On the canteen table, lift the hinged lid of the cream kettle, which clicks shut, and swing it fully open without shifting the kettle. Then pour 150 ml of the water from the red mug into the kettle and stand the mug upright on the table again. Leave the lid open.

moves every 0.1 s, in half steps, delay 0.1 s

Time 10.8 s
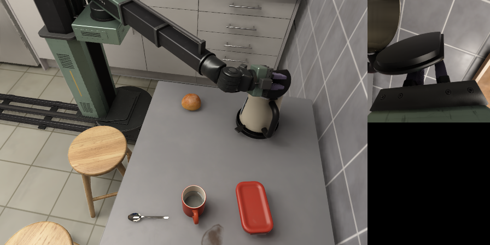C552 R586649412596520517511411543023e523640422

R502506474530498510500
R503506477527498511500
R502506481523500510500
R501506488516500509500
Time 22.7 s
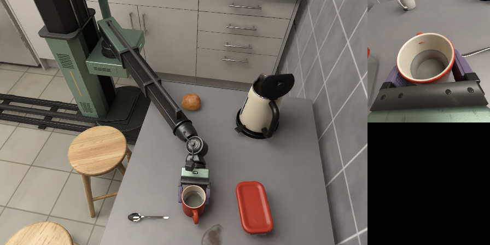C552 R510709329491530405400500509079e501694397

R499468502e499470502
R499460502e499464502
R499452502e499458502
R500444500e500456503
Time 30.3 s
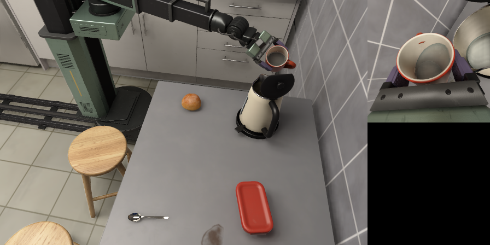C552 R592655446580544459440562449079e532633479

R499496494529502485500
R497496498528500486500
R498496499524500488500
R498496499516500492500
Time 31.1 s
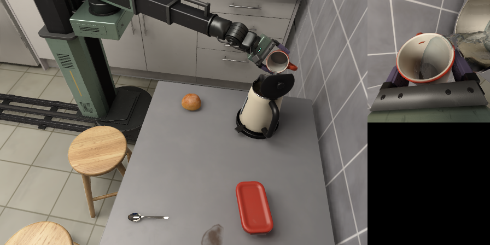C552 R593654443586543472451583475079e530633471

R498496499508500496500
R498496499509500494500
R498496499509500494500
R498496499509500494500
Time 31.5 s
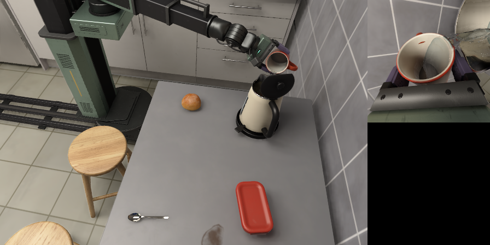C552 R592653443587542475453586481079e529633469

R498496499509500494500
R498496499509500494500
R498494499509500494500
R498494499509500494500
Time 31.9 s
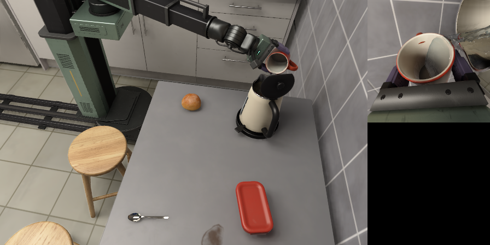C552 R592653443589540478456589487079e529633468

R498496499511500496500
R498494499511500496500
R497494498509500494500
R497494498512500494500
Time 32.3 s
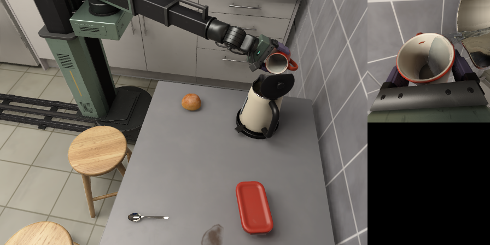C552 R592652442590539481459591494079e528633466

R498494496512500494500
R498492496512500494500
R498494499509500494500
R500498503500500500500
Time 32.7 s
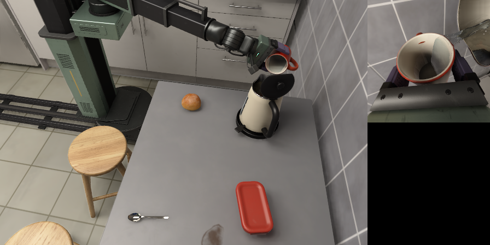C552 R592651441592536485464593502079e527633464

R502504504485500506500
R502508507476500512500
R502510507472500514500
R502510507469500514500
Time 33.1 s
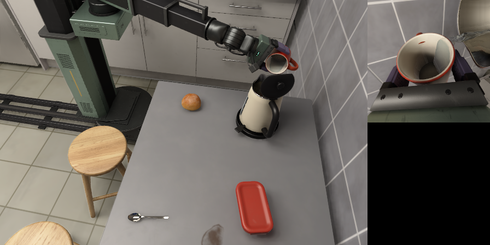C552 R592652442590539481460591494079e528633466

R501510506466500515500
R501508506466500515500
R502506504466500515500
R500504503466500515500
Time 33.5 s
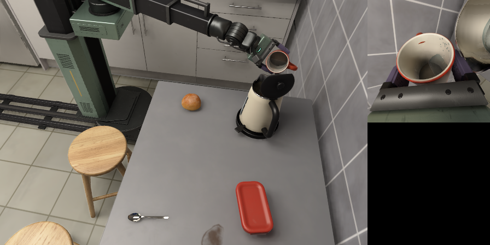C552 R592654443585543471449581472079e530633472

R499502504466500515500
R494500515466496515500
R489498527466494515500
R483494532468492513500
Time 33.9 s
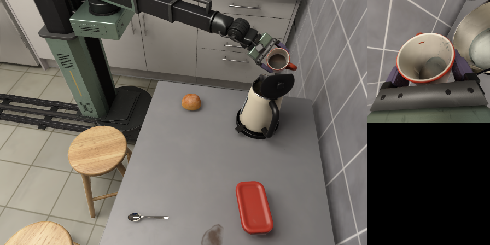C552 R592655445580545460440564452079e532633478

R479494532466492512500
R471492528466492512500
R466490525469492511500
R468490516474494511500
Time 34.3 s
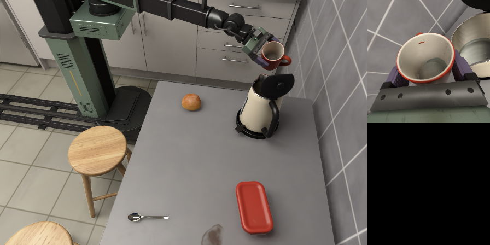C552 R587653452578541453438542434079e528633487

R474492508480498507500
R485494504
hold
R498498499500500500500
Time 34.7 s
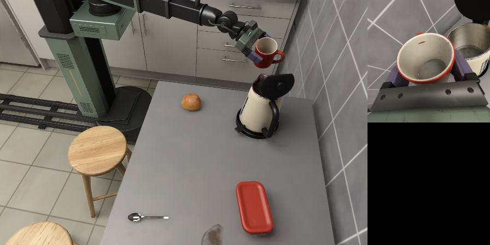C552 R582652454577538449438528427079e522633491

hold
R500498500
hold
hold
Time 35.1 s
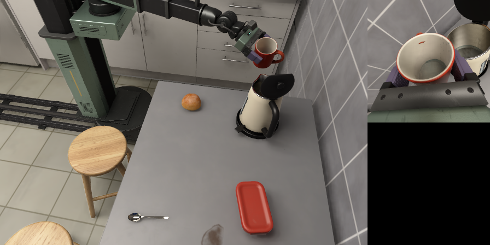C552 R582652454577538449438528427079e522633491

hold
hold
R488496499493500502500
R472492497485500506500
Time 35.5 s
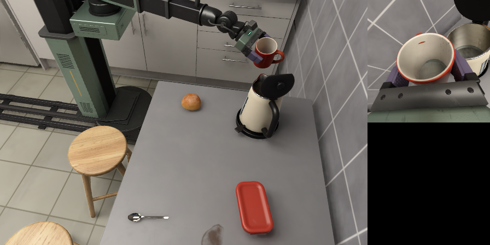C552 R582652454577538449438528427079e522633491

R452488487478502509500
R439486474472504511500
R431486458473508509500
R427486444477514507500
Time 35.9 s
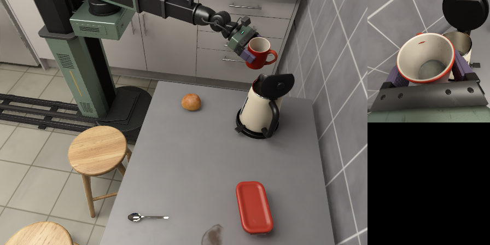C552 R572650450574535442436511424079e515633492

R426492432486518505500
R431496422494520501500
R436498416497522500500
R440500414500522500500
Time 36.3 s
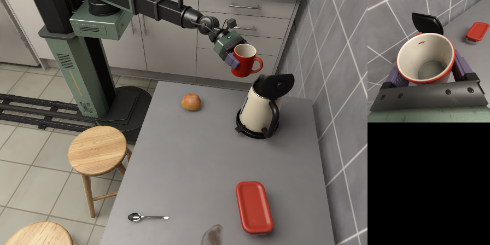C552 R556648436565531430427501432079e505633485

R442500411500522500500
R443500409500524500500
R446498409498524499500
R448498410498524499500
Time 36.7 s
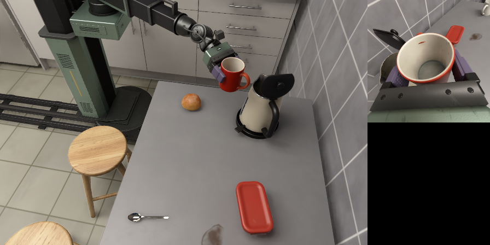C552 R543648416552531420416500445079e500633472

R449500409501524498500
R449500409501524498500
R450500407500524500500
R452498408500524500500
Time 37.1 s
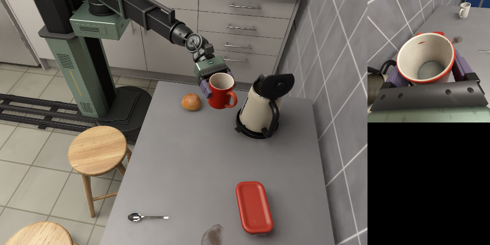C552 R532648396537531412408500461079e497633457

R454498408498524499500
R457500405500524500500
R461500403500524500500
R464500402498524499500
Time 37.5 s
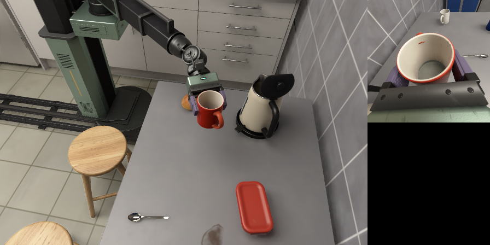C552 R522648376521531407402500478079e496633441

R468498403498522499500
R472498401500520500500
R476498399501520498500
R479500402501518498500
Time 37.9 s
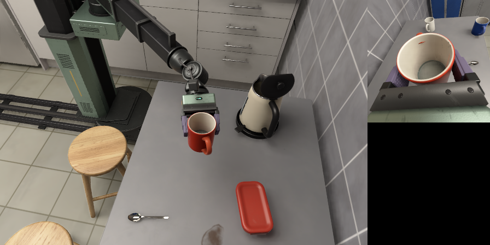C552 R514648354505530405400500495079e498633421

R484500412500514500500
R489498429500512500500
R494498448500510500500
R496498462
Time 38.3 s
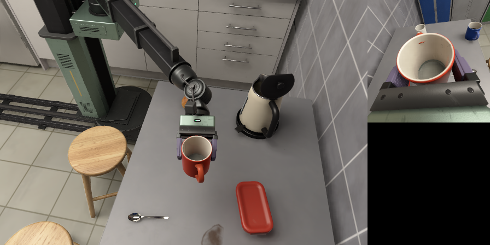C552 R510648335494531405400500506079e500633402

R497498480500502500500
hold
hold
hold
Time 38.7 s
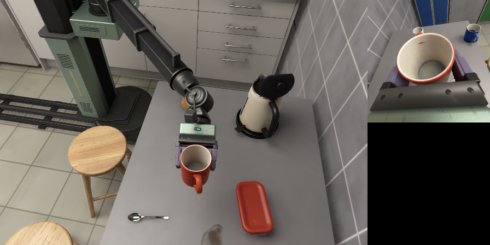C552 R510648329492531405400500509079e501633397

hold
R500500500
R500508500e500510500
R500518500e502522501
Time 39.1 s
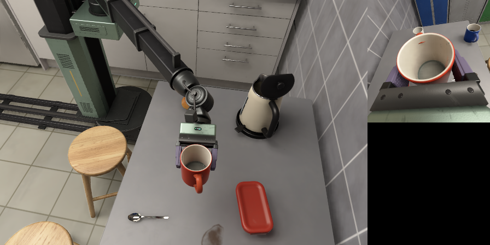C552 R510648329492531405400500509079e501633397

R500526500e500530503
R499534502e502534501
R499544502e500540500
R500552500e501544498
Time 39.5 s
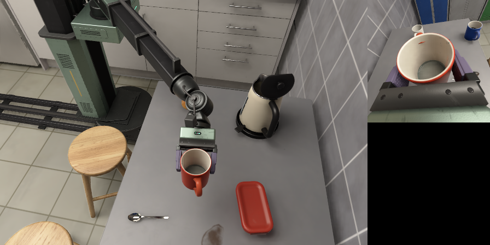C552 R510654329492531405400500509079e501639397

R500552500497500500500e501544498
R502546501e502542501
R500548503e502542501
R499548502e500542500
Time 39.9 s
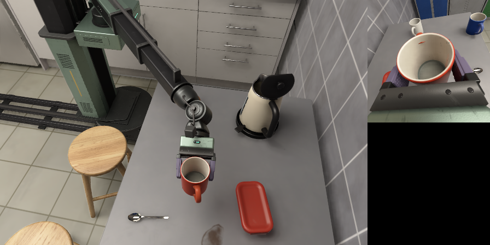C552 R510664329492532406400500509079e501649397

R500550500e500542500
R500548500e501542498
R500548500e500542500
R500548500e500542500
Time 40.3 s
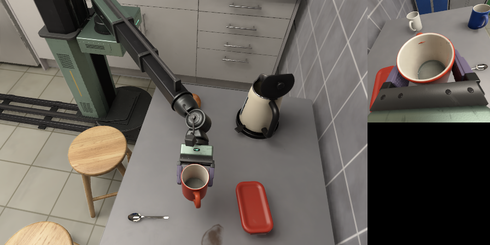C552 R510675329492532406400500509079e501659397

R500548500e500542500
R499546502e500542500
R499550502e500542500
R500548500e500542500
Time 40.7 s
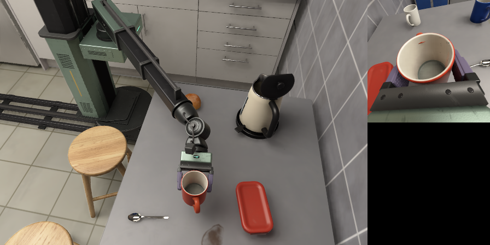C552 R510684329492532406400500509079e501669397

R500548500e500542500
R502548501e502542501
R502546501e502542501
R499548502e500542500
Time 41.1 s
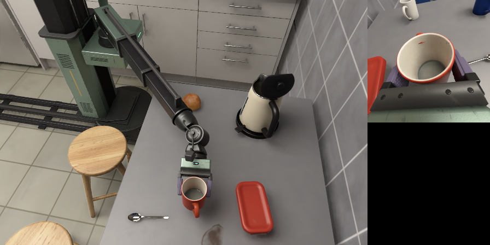C552 R510694329492532406400500509079e501679397

R499548502e500542500
R500546500e500542500
R500540500e502542501
R500530500e500538503
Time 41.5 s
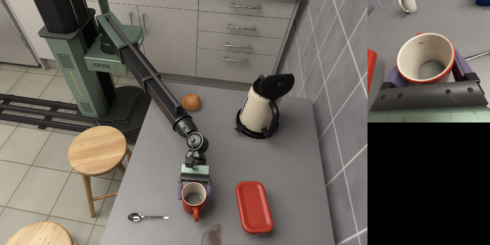C552 R510704329492532406400500509079e501689397

R500520500e500524503
hold
R499500502
hold
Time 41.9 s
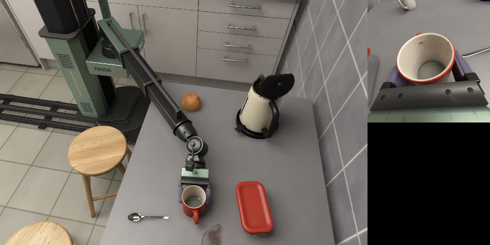C552 R510709329492530405400500509079e501694397

hold
R500500500500500500515
hold
hold
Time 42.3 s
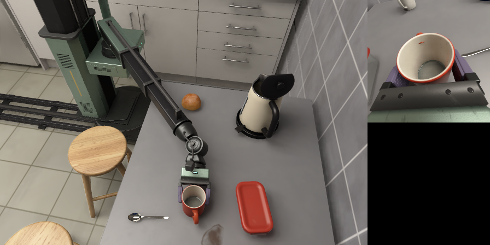C552 R510709329492531405400500509079e501694397

hold
hold
hold
hold
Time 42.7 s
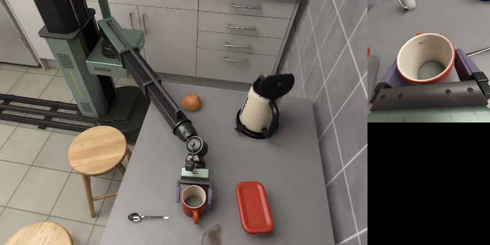C552 R510709329492531405400500509094e501694397

R501500508
R501500521
R504500538
R504500551
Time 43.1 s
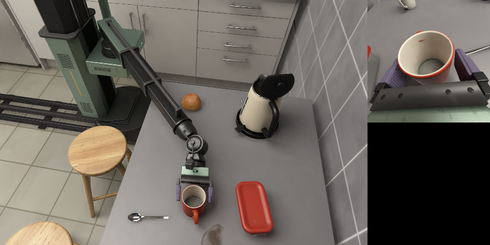C552 R510709332492531405400500509094e501694399

R505500566
R508500579
R507500573
R505502554
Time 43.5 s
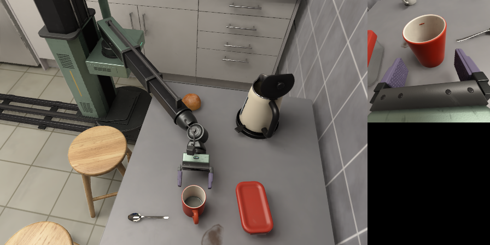C552 R511709346492530405400500509094e501694413

R504502531
hold
hold
hold
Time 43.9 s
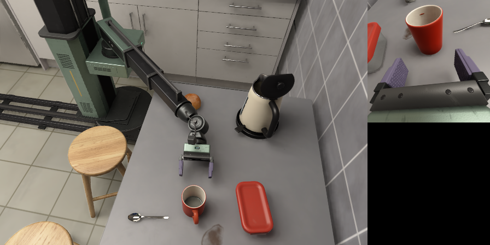C552 R512709354492531405400500509094e502694421

hold
hold
hold
hold
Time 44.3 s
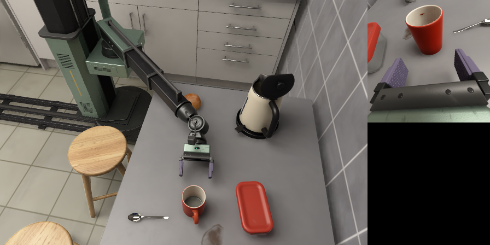C552 R512709354492531405400500509094e502694420

hold
hold
hold
hold
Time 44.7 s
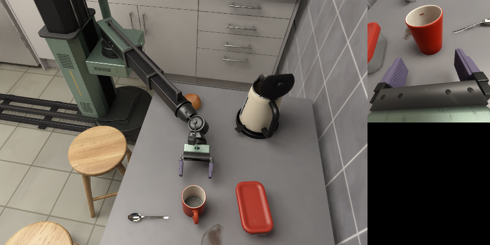C552 R512709354492531405400500509094e502694420

hold
hold
hold
hold
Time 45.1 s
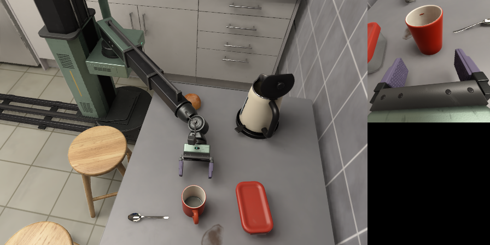C552 R512709354492531405400500509094e502694420

hold
hold
